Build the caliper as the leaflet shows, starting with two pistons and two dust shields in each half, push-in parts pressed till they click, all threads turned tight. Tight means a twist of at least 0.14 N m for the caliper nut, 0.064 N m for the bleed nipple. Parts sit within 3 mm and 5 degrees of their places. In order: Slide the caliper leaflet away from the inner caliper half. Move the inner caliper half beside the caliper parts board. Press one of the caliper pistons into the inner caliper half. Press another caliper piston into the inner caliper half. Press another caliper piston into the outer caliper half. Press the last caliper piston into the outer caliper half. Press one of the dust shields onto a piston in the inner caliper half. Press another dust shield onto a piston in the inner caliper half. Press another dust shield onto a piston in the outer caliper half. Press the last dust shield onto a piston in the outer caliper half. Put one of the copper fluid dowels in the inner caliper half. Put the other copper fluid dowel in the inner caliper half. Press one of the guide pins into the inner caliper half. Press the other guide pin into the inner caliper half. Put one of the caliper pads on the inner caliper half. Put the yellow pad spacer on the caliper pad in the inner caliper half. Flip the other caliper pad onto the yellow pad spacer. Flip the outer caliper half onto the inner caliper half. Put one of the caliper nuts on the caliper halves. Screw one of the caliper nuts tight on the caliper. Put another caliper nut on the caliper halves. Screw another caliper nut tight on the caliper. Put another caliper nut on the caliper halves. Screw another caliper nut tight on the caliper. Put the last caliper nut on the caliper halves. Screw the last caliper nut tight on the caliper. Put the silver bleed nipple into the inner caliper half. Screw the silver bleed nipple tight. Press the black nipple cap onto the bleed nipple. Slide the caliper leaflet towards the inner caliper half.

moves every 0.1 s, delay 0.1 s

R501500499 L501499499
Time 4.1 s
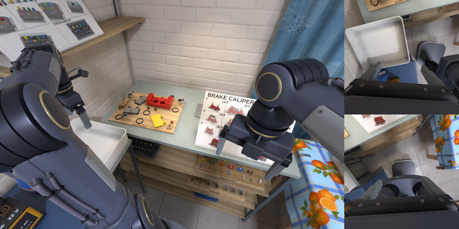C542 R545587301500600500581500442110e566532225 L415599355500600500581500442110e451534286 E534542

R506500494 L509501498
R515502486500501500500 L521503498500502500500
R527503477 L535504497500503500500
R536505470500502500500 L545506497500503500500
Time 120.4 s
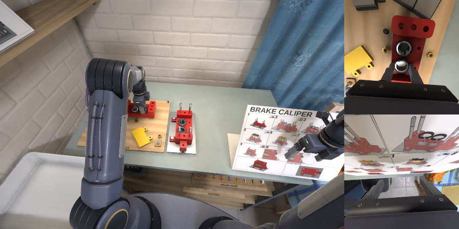C550 R624637308500600500599500489100e575535265 L463657392500600500509500600040e464556327 E512550

L499520499
hold
hold
L499509499
L500496500499502500484
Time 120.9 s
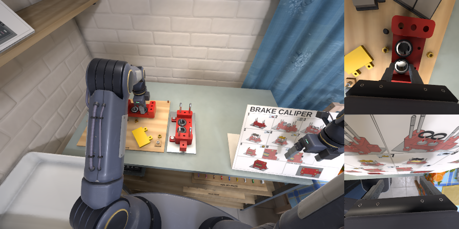C550 R624636308500600500599500489100e575535265 L463657392500600500509500600040e464556327 E512550

L503479502500512500500
L507463504501523500500
L517469510501531500500
L526486517500535500500
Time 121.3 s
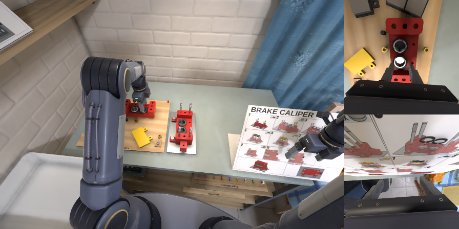C550 R624636308500600500599500489100e575534264 L465647393500600500530500595033e463553323 E512550

L532499522499537500500
L532501522500538500500
L533501522500538500500
L533501522501537500500
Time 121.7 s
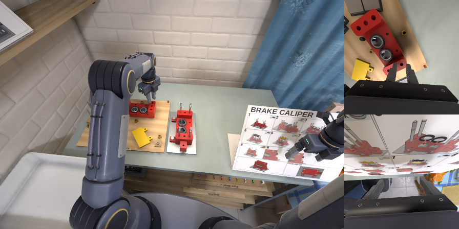C550 R624636308500600500599500489100e575534264 L478646401500600500574500567024e466561330 E512550

L534502523500537499500
L533503522500537499500
L528509519500536500500
L524515515501534500500
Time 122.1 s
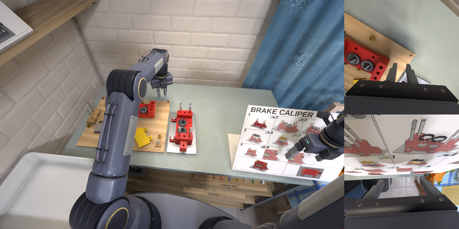C550 R624636308500600500599500489100e575534264 L492647410500600500598500521024e472574337 E512550

L514522509501524500500
L505523503501512499500
L499515500500504499500
L499505499500501500500
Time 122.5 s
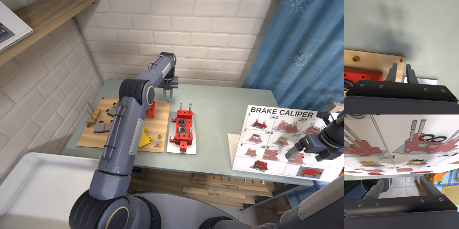C550 R624636308500600500599500489100e575534263 L498656414500600500600500492024e474581340 E512550

hold
hold
L499507499
L499514499
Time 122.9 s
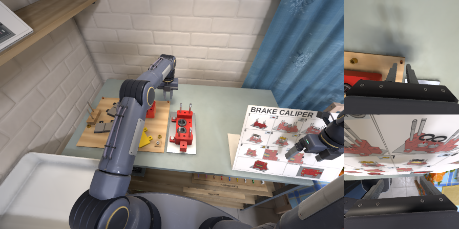C550 R624636308500600500599500489100e575534264 L498657414500600500600500491024e474582341 E512550

L499518499
L499515499
L500510498
L499504498
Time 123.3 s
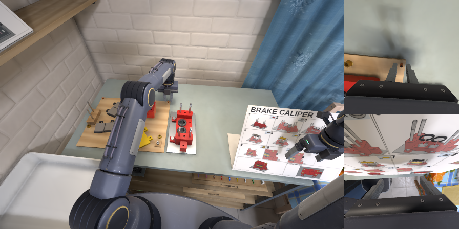C550 R624636308500600500599500489100e575534264 L498664414500600500600500491024e474584341 E512550

hold
L499499500500500500476
hold
hold
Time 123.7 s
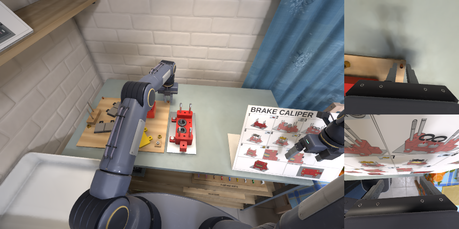C550 R624636308500600500599500489100e575534264 L498664414500600500600500491024e474585342 E512550

hold
hold
hold
hold
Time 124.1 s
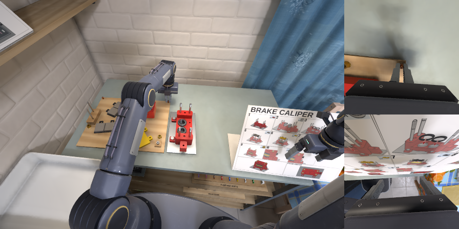C550 R624636308500600500599500489100e575534264 L498664414500600500600500491009e474585342 E512550

hold
L499488498
L501476496500503500500
L508466487500513500500
L516464475500524500500
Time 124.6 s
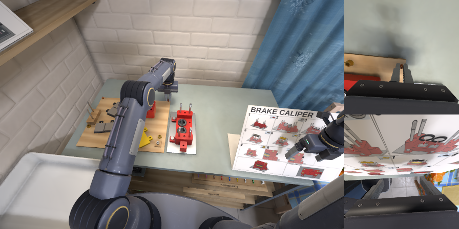C550 R624636308500600500599500489100e575534264 L498658413500600500599500488009e474579339 E512550

L521462467500531500500
L523463464500533500500
L523464464500534500500
L524464464499534500500
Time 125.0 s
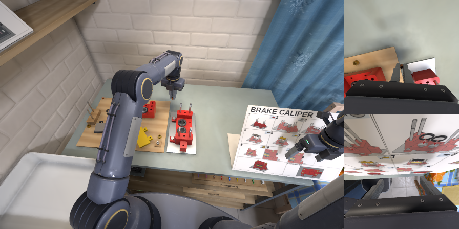C550 R624636308500600500599500489100e575534264 L507643400500600501585500447009e473563330 E512550

L523465465499533500500
L523467465499533500500
L520480467500534500500
L517498472500532500500
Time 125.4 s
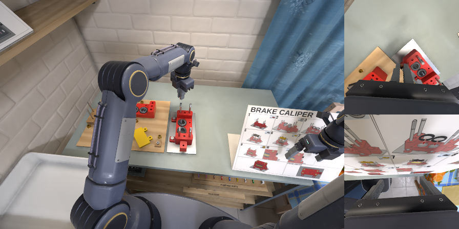C550 R624636308500600500599500489100e575534264 L516629385500600500551500414009e472553322 E512550

L510523483500522500500
L504540493500510499500e506508507
L500542498499503499500
L499530499
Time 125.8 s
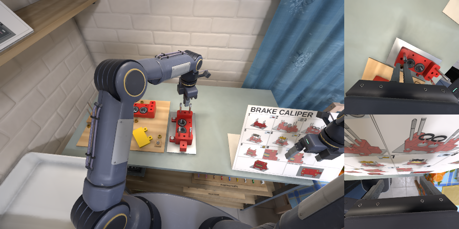C550 R624636308500600500599500489100e575534264 L520640379500600500526500403009e473555323 E512550

L498516499
hold
hold
hold
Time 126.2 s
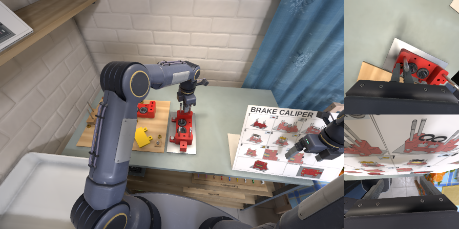C550 R624636308500600500599500489100e575534264 L520646379500600500525500403009e474556324 E512550

L499502500
L499505500
L499508500
L499508499
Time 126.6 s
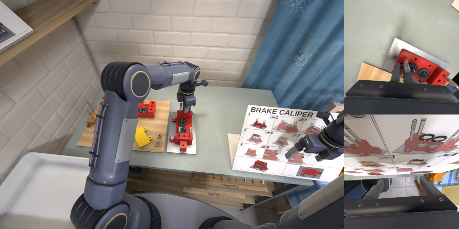C550 R624636308500600500599500489100e575534264 L520648380500600499526499403009e474557325 E512550

L499509499
L499509499
L499510499
L499511499
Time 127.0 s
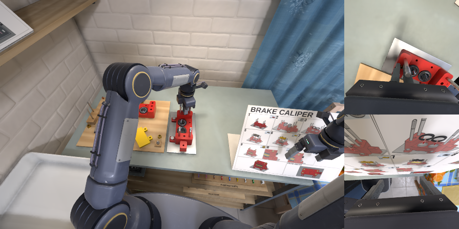C550 R624636308500600500599500489100e575534264 L520650380500600500526500403009e474558326 E512550

L499512499500500500500
hold
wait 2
L499506499500500501510
L499501499500500501509
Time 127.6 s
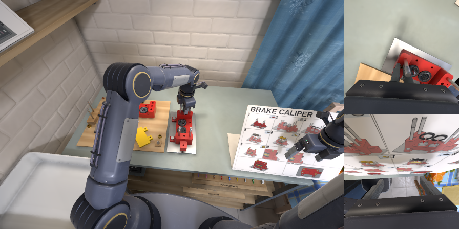C550 R624636308500600500599500489100e575535265 L520650380500600500526500403009e475558326 E512550

L499500499
hold
L499500499500500499500
hold
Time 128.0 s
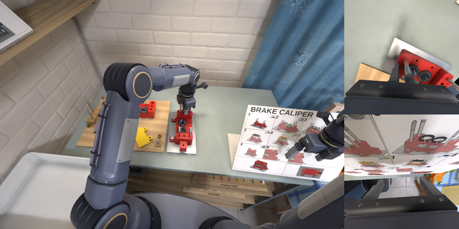C550 R624636308500600500599500489100e575534264 L520651380499600500526500403018e475557325 E512550

hold
hold
hold
hold
L499488499500498500507
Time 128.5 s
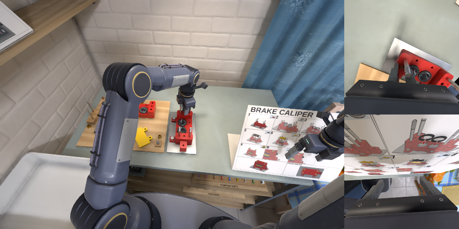C550 R624636308500600500599500489100e575534264 L520650380500600500526500403018e474557325 E512550

L499475499501496500500
L500459500502494500500
L498451500502492501500
L489450503502489500500
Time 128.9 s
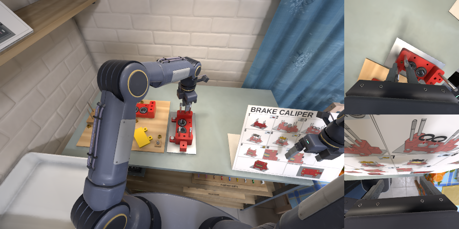C550 R624636308500600500599500489100e575534264 L520636380500600502533502406025e473552320 E512550

L478457506502486500500
L463477512503483499500
L453496515503482498500
L447509517503483498500
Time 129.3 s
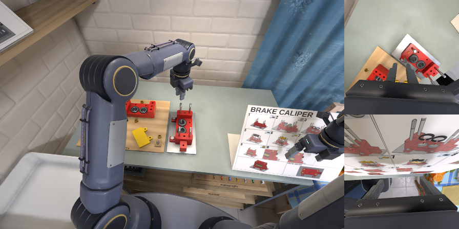C550 R624636308500600500599500489100e575534264 L504626386501600506556505417025e465547317 E512550

L448512516503484498500
L447513516504483498500
L447513516504483498500
L448513516504483498500
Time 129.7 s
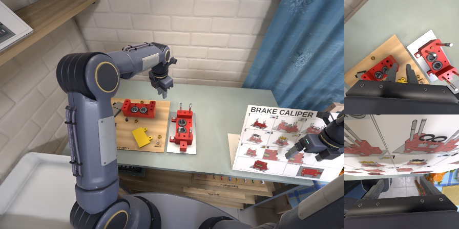C550 R624636308500600500599500489100e575534264 L486631392501599511572506431025e457547317 E512550

L448513517503483498500
L447512517503483498500
L448512516504484499500
L448512516504484499500
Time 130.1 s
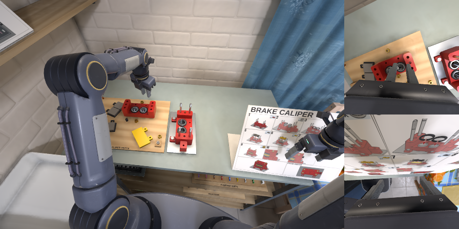C550 R624636308500600500599500489100e575534264 L464636400501599516587507451025e450549319 E512550

L448513516504483498500
L447513517504483498500
L448513516504483498500
L447512516503483498500
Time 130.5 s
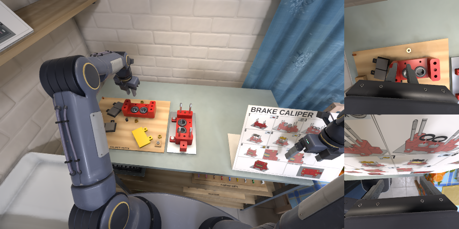C550 R624636308500600500599500489100e575534264 L443642407499598521596506473025e443553323 E512550

L447512516503483498500
L447513517504483499500
L449512516504484499500
L448512516504484498500
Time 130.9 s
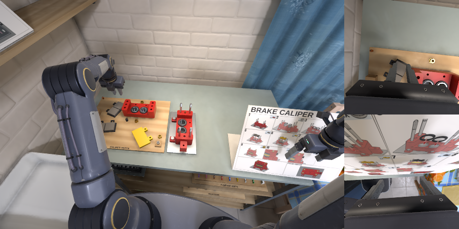C550 R624636308500600500599500489100e575534264 L422647415497597524600504497025e437561329 E512550

L447512516504483498500
L449512516504484498500
L453512514503485499500
L466513511502489499500
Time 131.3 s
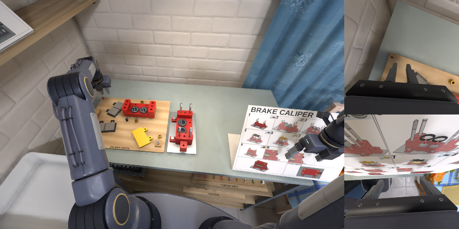C550 R624636308500600500599500489100e575534264 L401653422494596527598501520025e429574335 E512550

L480514508502493500500
L491509504
L498502501
hold
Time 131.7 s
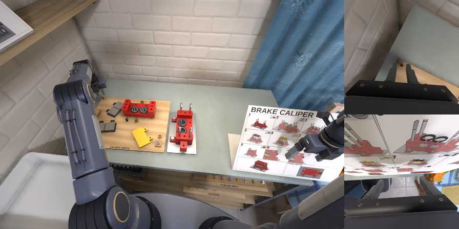C550 R624636308500600500599500489100e575534264 L396657425492596529597500526025e427580337 E512550

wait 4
L501498499
hold
hold
hold
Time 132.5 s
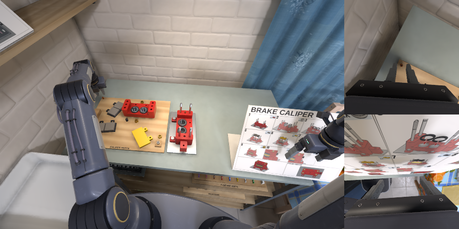C550 R624636308500600500599500489100e575534264 L396656425492595529597500526025e427580337 E512550

L500507498
L500514498
L501519498
L500516499
L500509498
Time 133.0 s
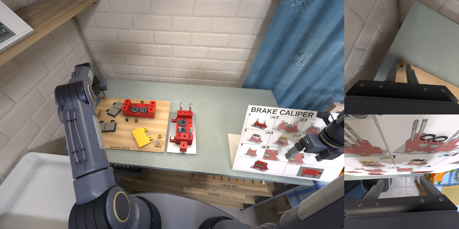C550 R624636308500600500599500489100e575534264 L396662425492596528597500526025e427582338 E512550

hold
hold
L501499499500500499476
hold
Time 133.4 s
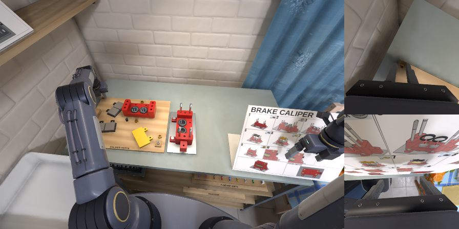C550 R624636308500600500599500489100e575534264 L396664425492595529597500526025e427583338 E512550

L500499499500500500500
hold
hold
hold
